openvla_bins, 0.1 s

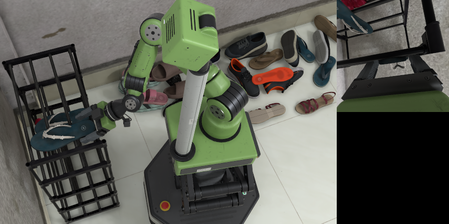R -304 59 1545, -83 44 34, 27 86 -44, 84. Camera 2225, 5 -47 -88

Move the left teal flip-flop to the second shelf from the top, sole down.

128 128 128 128 128 128 214
